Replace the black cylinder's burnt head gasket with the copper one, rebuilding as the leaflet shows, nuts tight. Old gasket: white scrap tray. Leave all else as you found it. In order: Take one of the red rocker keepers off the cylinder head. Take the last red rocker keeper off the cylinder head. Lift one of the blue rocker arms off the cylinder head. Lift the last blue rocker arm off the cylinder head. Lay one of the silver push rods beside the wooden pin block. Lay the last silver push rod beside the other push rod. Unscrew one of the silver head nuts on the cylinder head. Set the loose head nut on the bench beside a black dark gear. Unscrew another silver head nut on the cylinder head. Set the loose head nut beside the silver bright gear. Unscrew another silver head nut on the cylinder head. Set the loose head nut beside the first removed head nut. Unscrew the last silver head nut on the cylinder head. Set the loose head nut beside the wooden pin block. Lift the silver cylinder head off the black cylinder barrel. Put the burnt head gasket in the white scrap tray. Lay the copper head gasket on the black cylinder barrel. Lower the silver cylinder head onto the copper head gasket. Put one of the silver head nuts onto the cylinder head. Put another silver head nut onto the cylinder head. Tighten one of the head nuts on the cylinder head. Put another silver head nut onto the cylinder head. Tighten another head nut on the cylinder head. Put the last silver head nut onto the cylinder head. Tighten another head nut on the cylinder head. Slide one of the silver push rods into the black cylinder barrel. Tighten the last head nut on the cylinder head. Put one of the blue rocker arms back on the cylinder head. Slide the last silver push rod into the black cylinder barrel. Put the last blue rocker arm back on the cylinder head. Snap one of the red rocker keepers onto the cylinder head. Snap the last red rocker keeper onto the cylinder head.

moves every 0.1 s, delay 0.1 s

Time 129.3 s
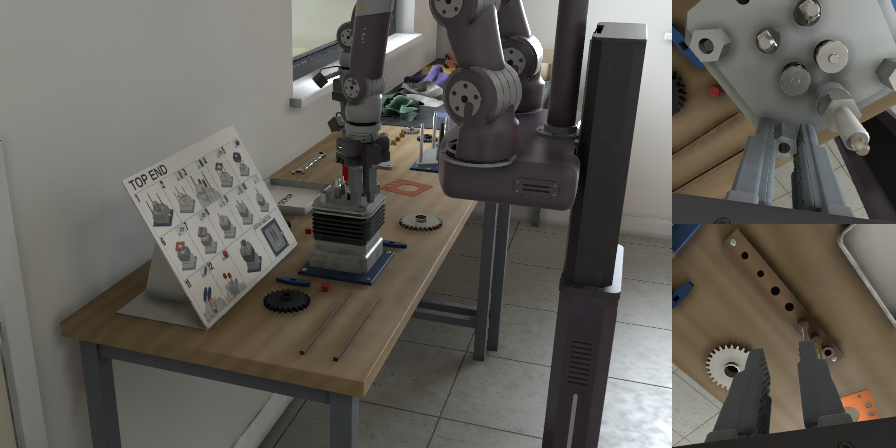C522 R511624701500600500436500577025e550511684 L513635621500600500586500551018e528511608

hold
L501501499500500500500
hold
L501501499500501500510
L501501499500504500506
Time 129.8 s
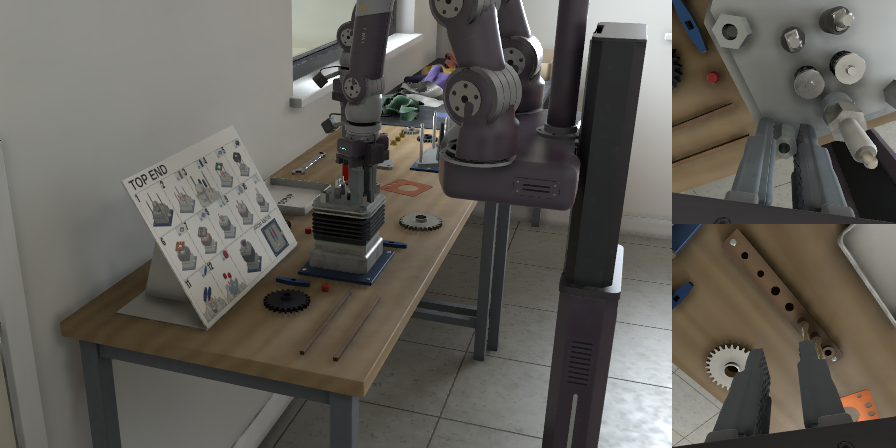C522 R511624701500600500436500577025e550511684 L513635621500600500580500560018e528511608

L501500499500511500500
L500499500500529500500
L501499500500547500500
L501499500500554500500
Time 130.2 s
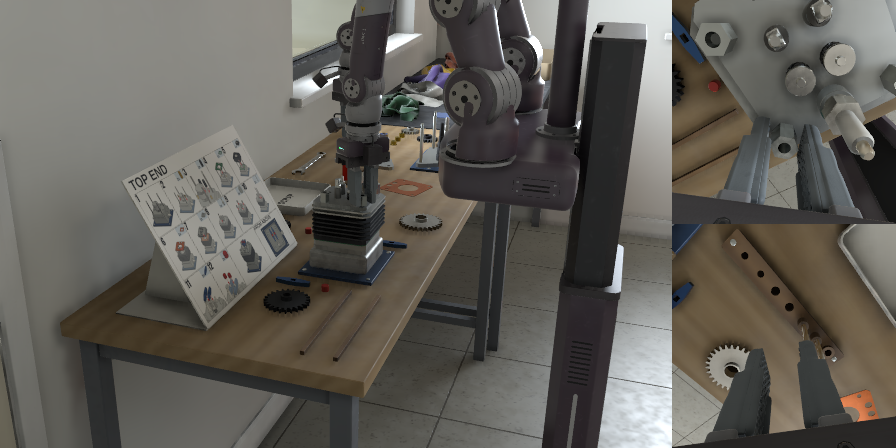C522 R511624701500600500436500577025e550511684 L513636621500600500591500541024e528511608

L501499499501555500500
L501499499501555500500
L501500499500556500500
L501500500500556499500
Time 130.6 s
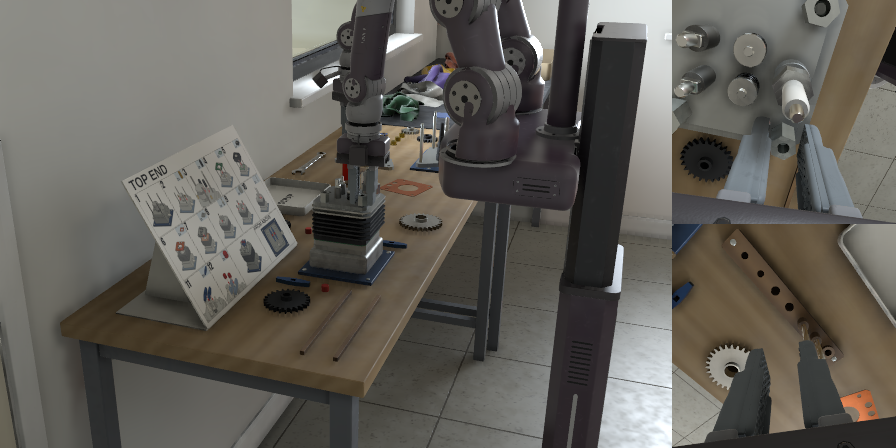C522 R511624701500600500436500577025e550511684 L513635621500600500592500461024e528511608

L500499500500555499500
L500499499500555500500
L501499499501555500500
L501499500501556499500
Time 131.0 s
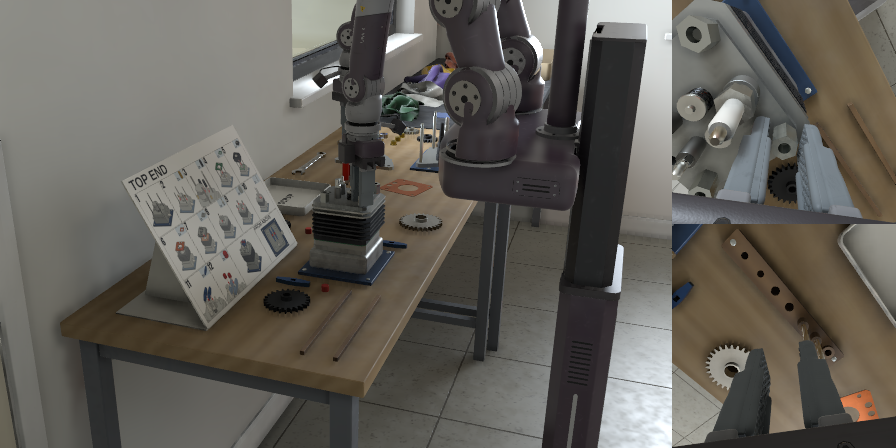C522 R511624701500600500436500577025e550511684 L513636621500600500532500405024e528511608

L501500499500556500500
L501500499500555500500
L501499500500555500500
L501499500500556500500
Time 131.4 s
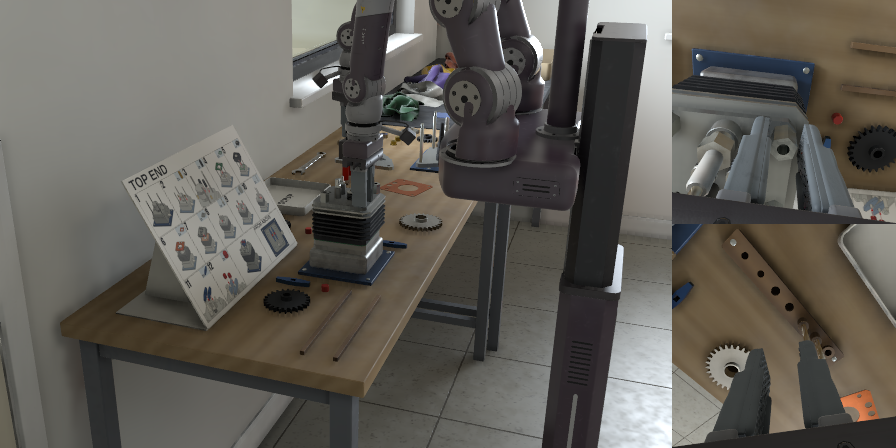C522 R511624701500600500436500577025e550511684 L513636621500600500450500413024e528511608

L501499499500556500500
L501500499500555499500
L501500499500555499500
L500499499501555500500
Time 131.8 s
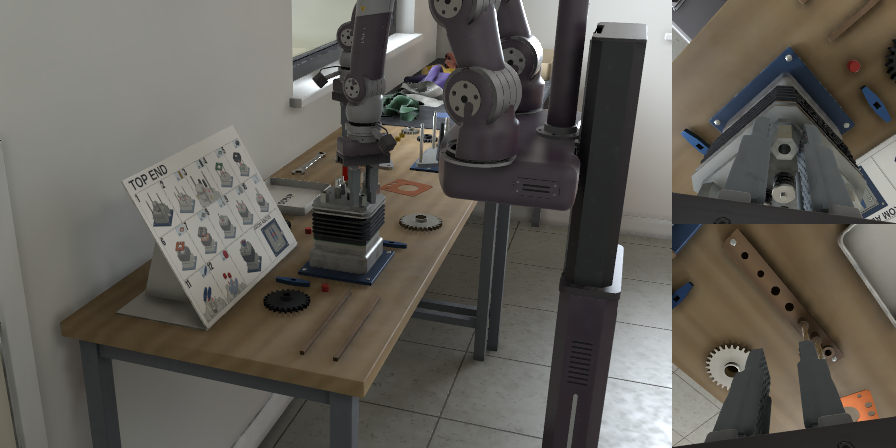C522 R511624701500600500436500577025e550511684 L513636621500600500402500480024e528511608

L501499499501556500500
L501499499500556500500
L501499500500551500488
L501500500500528500500
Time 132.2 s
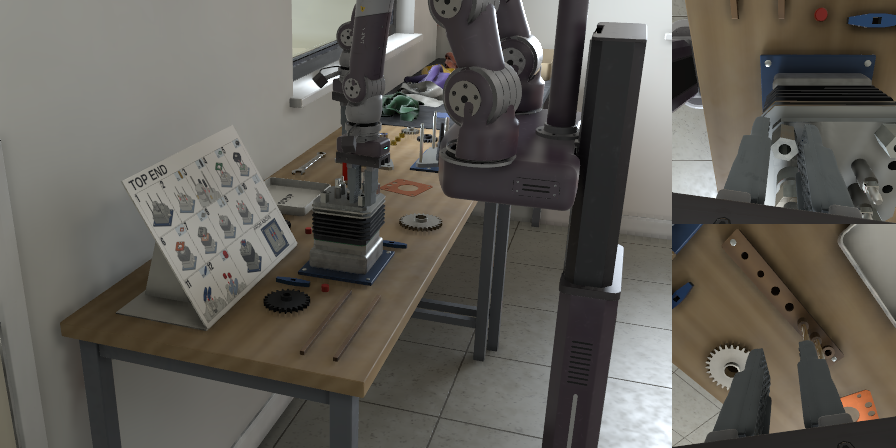C522 R511624701500600500436500577025e550511684 L513635621500600500420500560024e528511608

L501500499500501500500
L501500499500473500500
L501500499500453500500
L501500499500445500500
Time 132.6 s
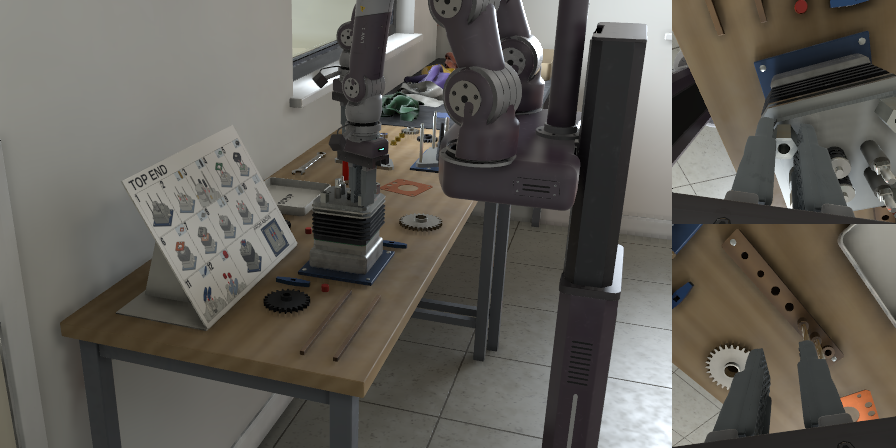C522 R511624701500600500436500577025e550511684 L513635621500600500424500566018e528511608

L501500499500444500500
L501500499499445500500
L501500499499445500500
L501500499500444501500
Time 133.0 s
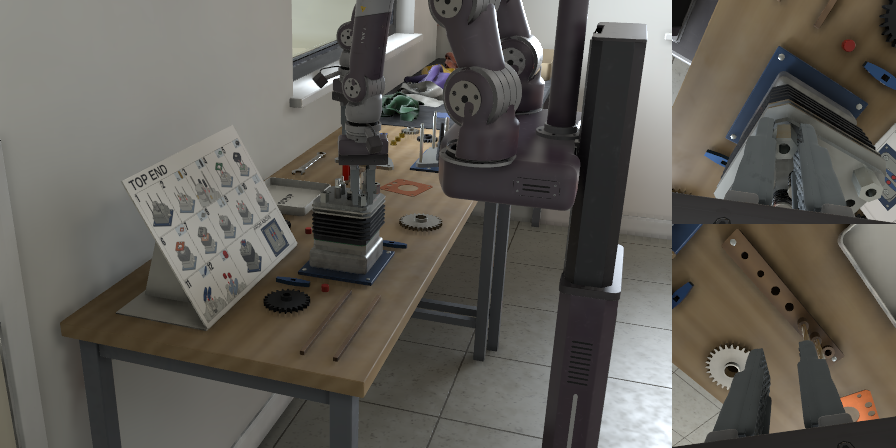C522 R511624701500600500436500577025e550511684 L513635621500600500401500488018e527511608

L501500499500444501500
L501500499500445500500
L501500499500445500500
L501500499499445500500
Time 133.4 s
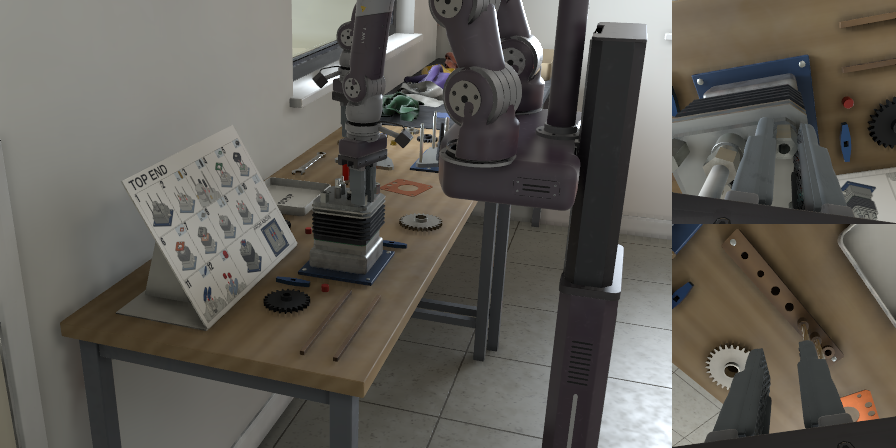C522 R511624701500600500436500577025e550511684 L513635621500600500443500418018e528511608

L501500499499444500500
L501500499500444500500
L501500499500445500500
L501500499499445500500
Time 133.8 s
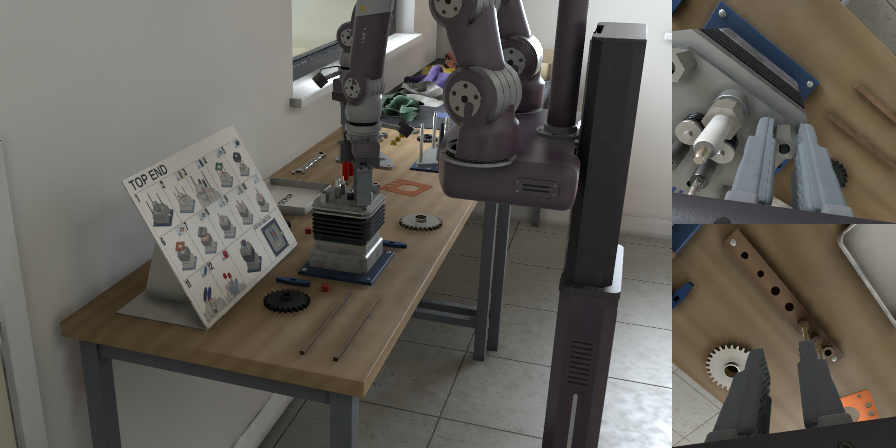C522 R511624701500600500436500577025e550511684 L513635621500600500524500403018e528511608

L501500499499444501500
L501500499499445500500
L501500499500445500500
L501500499500444500500
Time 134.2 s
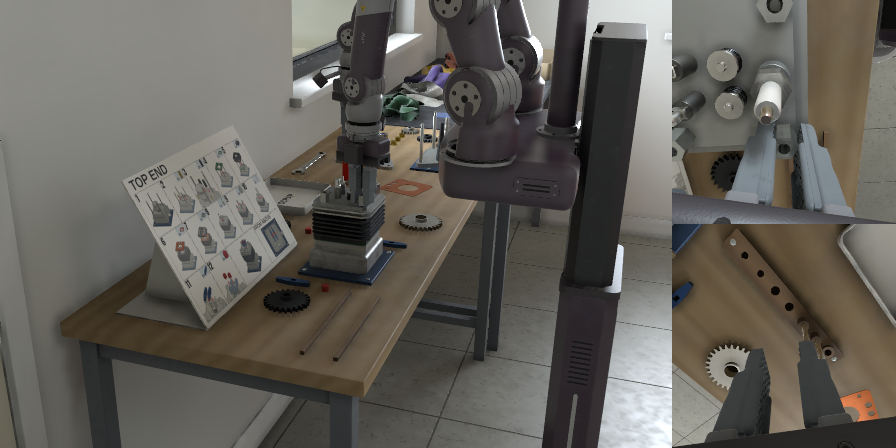C522 R511624701500600500436500577025e550511684 L513635621500600500588500453018e528511608

L501500499500444500500
L501500499499445500500
L501501499499449500500
L501501499500468501500
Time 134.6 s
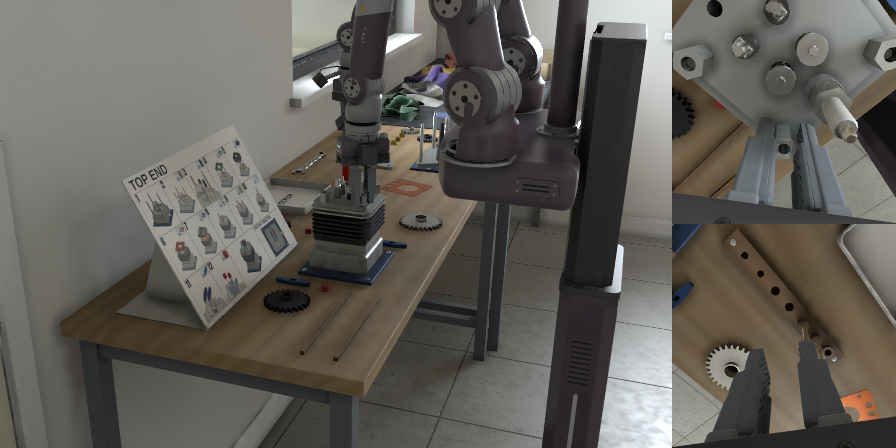C522 R511624701500600500436500577025e550511684 L513635621500600500594500535018e528511608

L501501499500488500500
L501501499500498500500
hold
hold
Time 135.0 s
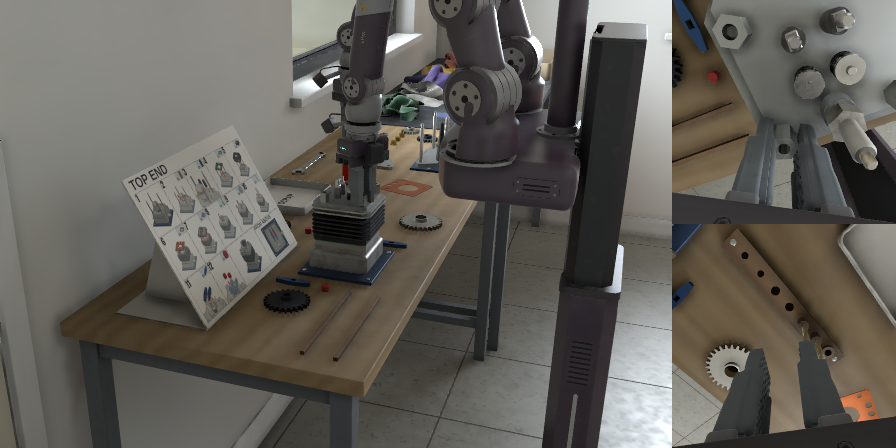C522 R511624701500600500436500577025e550511684 L513635621500600500580500560018e528511608

L501501499500505500510
L501501499500512500507
L501500500500529500500
L501499500500546500500
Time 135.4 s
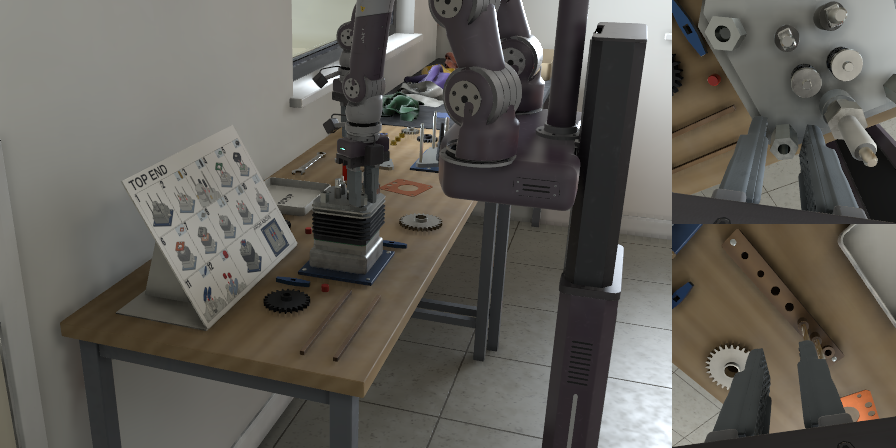C522 R511624701500600500436500577025e550511684 L513636621500600500584500554025e528511608

L501499499501554500500
L501499499501555499500
L500499499500555499500
L500499500500556500500
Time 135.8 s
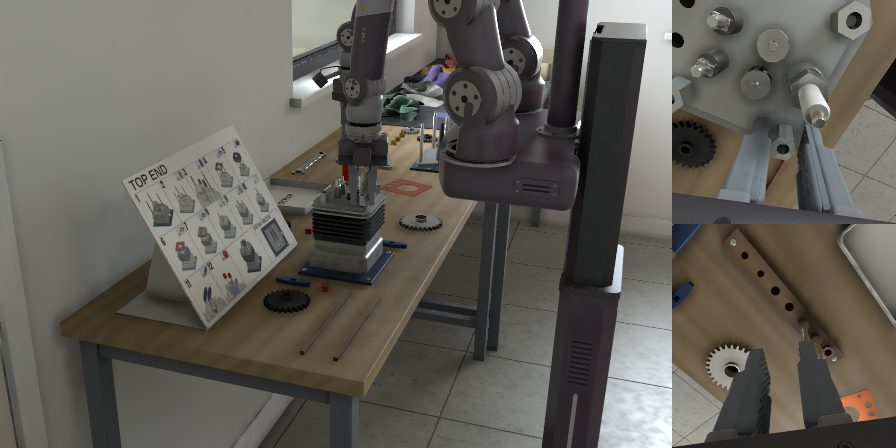C522 R511624701500600500436500577025e550511684 L513636621500600500598500481025e528511608

L501500500500556500500
L501500499500556500500
L501499499501555499500
L501499499501555499500
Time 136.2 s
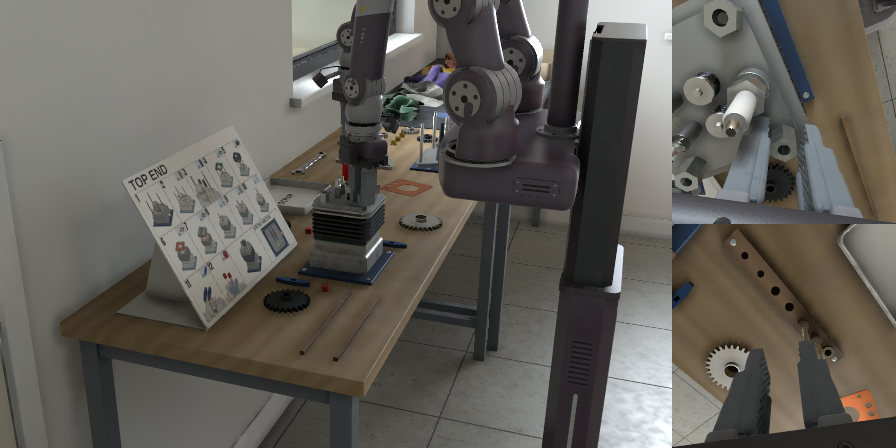C522 R511624701500600500436500577025e550511684 L513636621499600500550500414025e528511609

L501500499500556500500
L501500499500556500500
L501499500500555500500
L501499500500555500500
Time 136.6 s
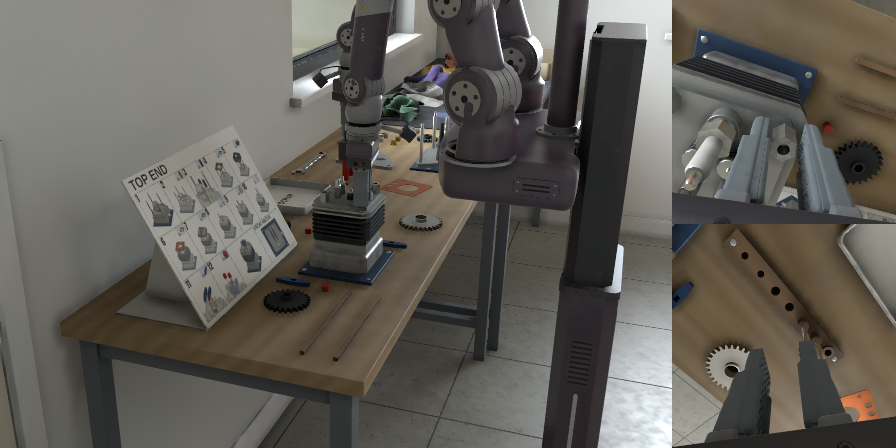C522 R511624701500600500436500577025e550511684 L513636621500600500469500405025e527511608

L501499499500556499500
L501500499500556499500
L501500499501555500500
L501499499501555500500
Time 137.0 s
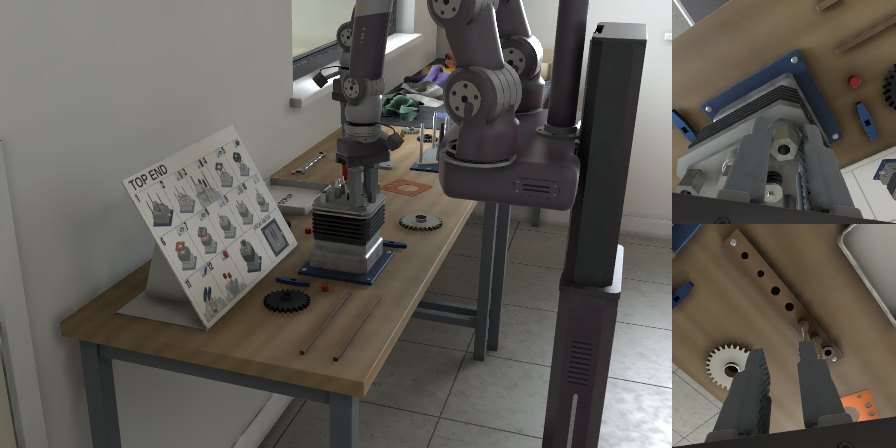C522 R511624701500600500436500577025e550511684 L513636621500600500408500460025e527511609

L501499499500555500500
L501499500500556500500
L501499500500556500500
L501500499500551500488
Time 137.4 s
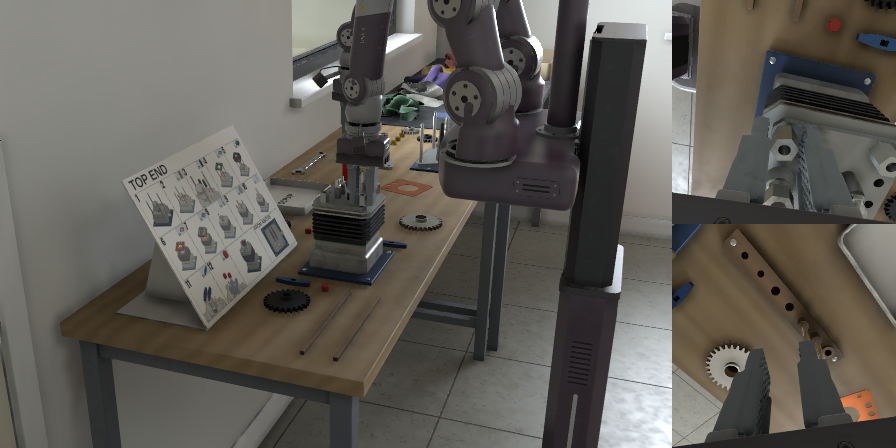C522 R511624701500600500436500577025e550511684 L513635621500600500409500542025e527511608

L501500499500528500500
L501499499500500500500
L501499499500473500500
L501499499500454500496
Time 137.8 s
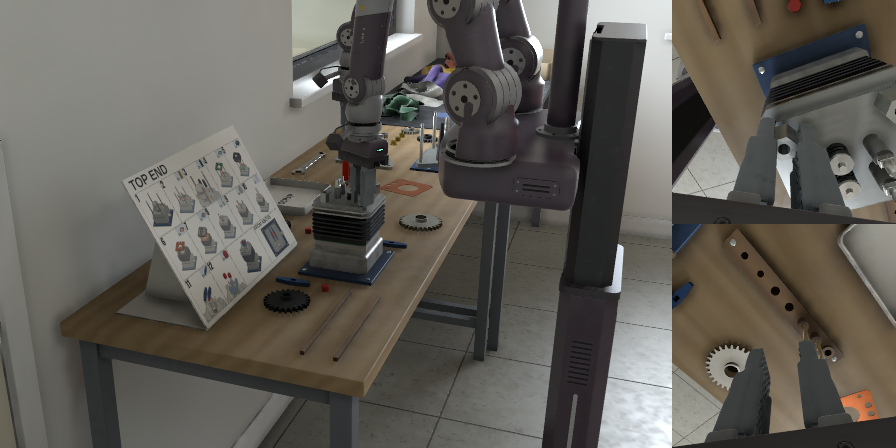C522 R511624701500600500436500577025e550511684 L513636621500600500434500575017e527511609

L501499499500446500500
L501499499500444500500
L501499499499444500500
L501499499499445500500
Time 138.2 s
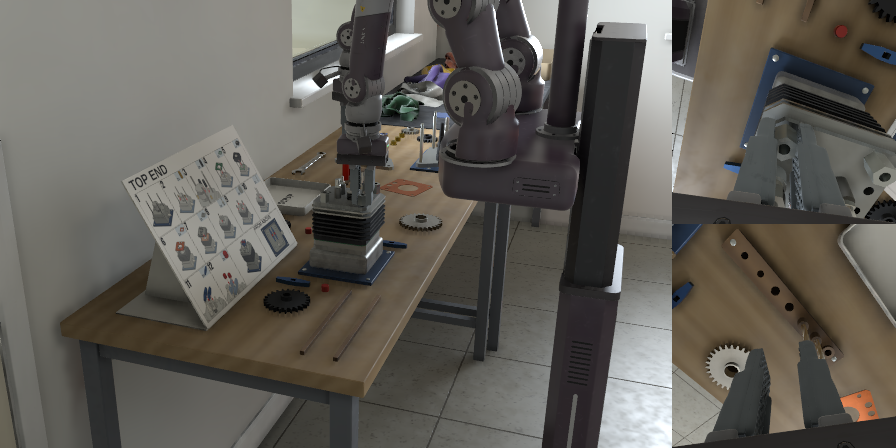C522 R511624701500600500436500577025e550511684 L513636621500600500400500509017e527511608

L501500499499445501500
L501500499499445501500
L501500499500444500500
L501500499500444500500
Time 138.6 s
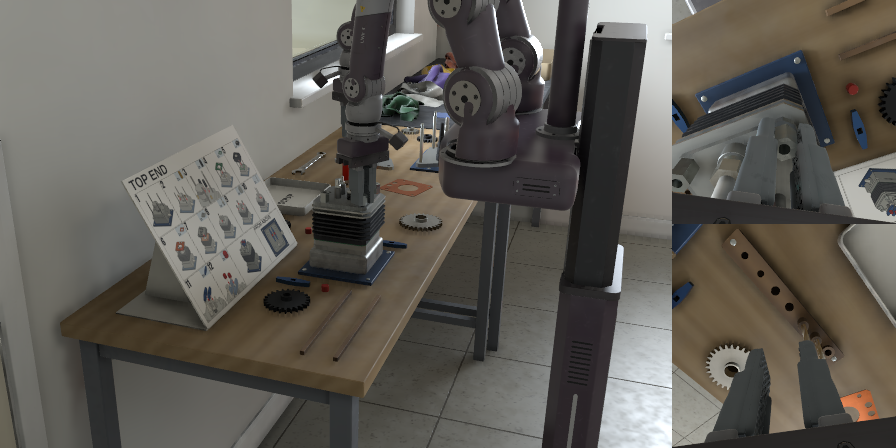C522 R511624701500600500436500577025e550511684 L513635621500600500427500432017e528511608

L501500499499445500500
L501500499500445500500
L501500499499444501500
L501500499499444500500
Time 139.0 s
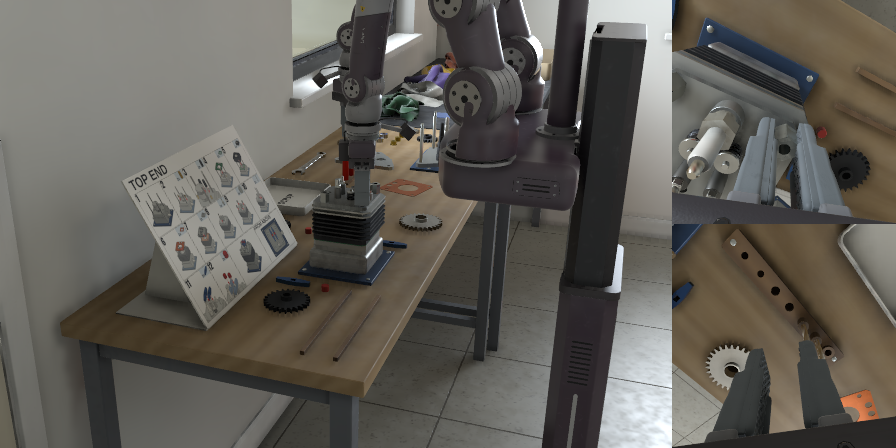C522 R511624701500600500436500577025e550511684 L513635621500600500503500400017e527511608

L501500499500445500500
L501500499499445501500
L501500499499444501500
L501500499500444500500
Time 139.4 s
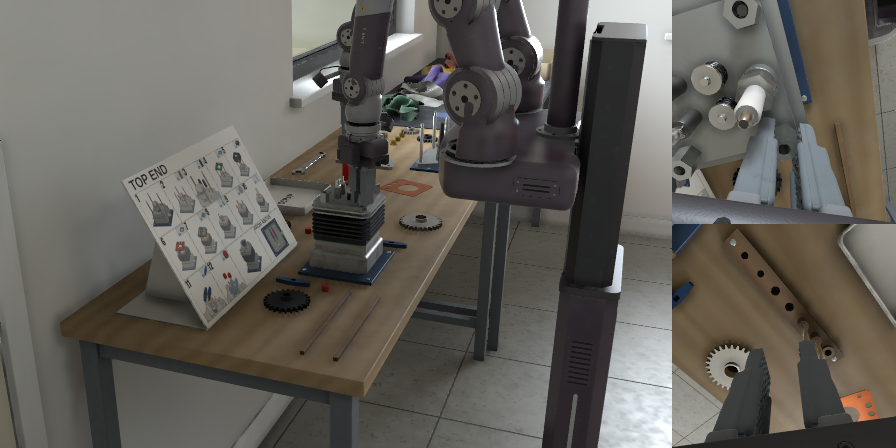C522 R511624701500600500436500577025e550511684 L513635621500600500576500435017e528511608

L501500499500445500500
L501500499499445501500
L501500499499445500500
L501500499500448500500
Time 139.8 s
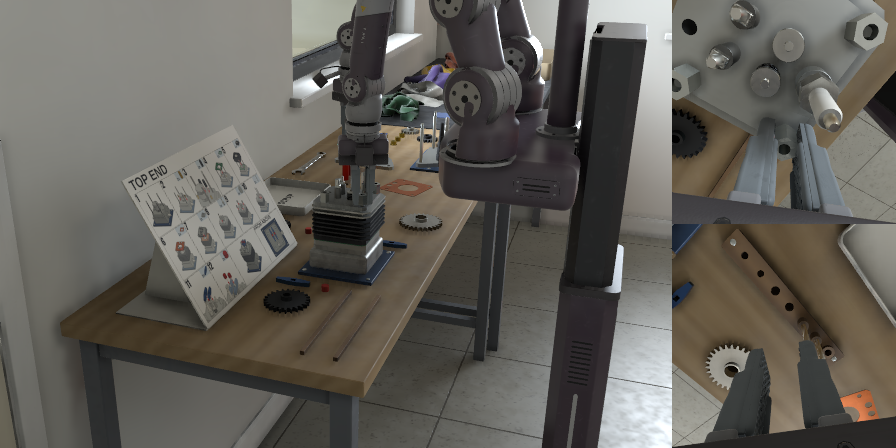C522 R511624701500600500436500577025e550511684 L513635621500600500599500514017e528511608

L501500499500468500500
L501500499499489500500
hold
L501500499500500500500
